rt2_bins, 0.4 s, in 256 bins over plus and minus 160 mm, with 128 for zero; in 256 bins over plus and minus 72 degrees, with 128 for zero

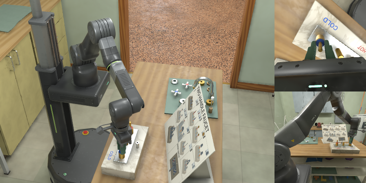R 420 -536 105, 0 0 -100, -64 77 0, 21. Base. Camera 710 -1483 1171, -18 77 -61, 98 22 0

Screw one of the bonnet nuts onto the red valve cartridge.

0 128 129 134 128 128 128 205 128 128 128
